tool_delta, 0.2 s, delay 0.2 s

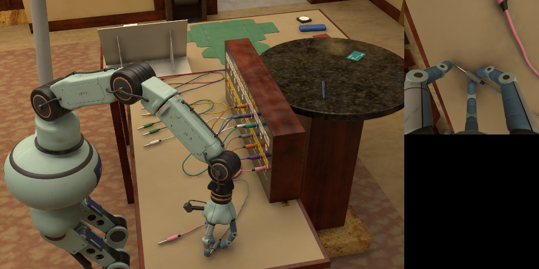R -5 1068 941, -13 97 -22, 49 25 83, 44, tips 0 -49 147, 18 10 146, -18 10 146. Base. Camera 1085, -2 58 81, 100 4 0

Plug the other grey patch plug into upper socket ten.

R500501504500500500475t500500500i485494497m516493496
